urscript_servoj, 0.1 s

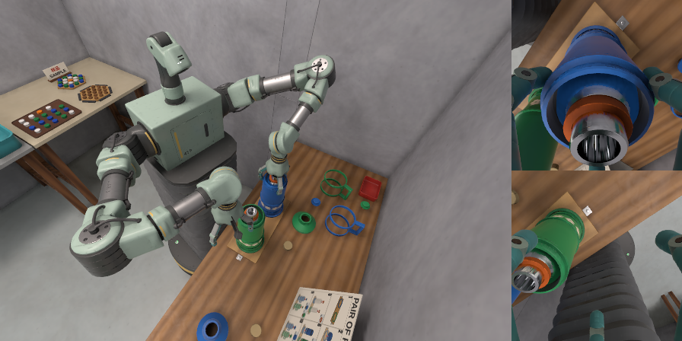R joints 106 31 -96 120 -109 103 17, 401 -106 303, 0 0 -100, -79 -62 0, 127, tips 0 -72 147, 62 36 147, -61 36 147. L joints -58 143 44 136 -107 65 157, 352 195 221, 0 2 -100, 6 100 2, 98, tips 0 57 147, 49 -28 147, -49 -28 146. Torso joints 428. Base. Camera 683 -312 1025, -42 47 -78, 71 70 4
servoj([1.8498, 0.5496, -1.6833, 2.1023, -1.9081, 1.7909, 0.3040]) # right
rq_move(28) # right
set_thumb([0.000, -0.072, 0.147]) # right
set_index([0.062, 0.036, 0.147]) # right
set_middle([-0.061, 0.036, 0.147]) # right
servoj([-1.0083, 2.5029, 0.7730, 2.3713, -1.8601, 1.1427, 2.7453]) # left
rq_move(80) # left
set_thumb([0.000, 0.057, 0.147]) # left
set_index([0.049, -0.028, 0.147]) # left
set_middle([-0.049, -0.028, 0.146]) # left
set_torso([0.428])
set_base([0.000, 0.000, 0.0000])

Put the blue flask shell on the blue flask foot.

servoj([1.8750, 0.5074, -1.7049, 2.0830, -1.8761, 1.7584, -0.0330]) # right
set_middle([-0.062, 0.036, 0.147]) # right
servoj([-1.0089, 2.5039, 0.7728, 2.3706, -1.8604, 1.1428, 2.7452]) # left
rq_move(106) # left
set_thumb([0.000, 0.028, 0.143]) # left
set_index([0.005, -0.007, 0.135]) # left
set_middle([-0.005, -0.007, 0.134]) # left
set_base([0.000, 0.000, -0.0002])
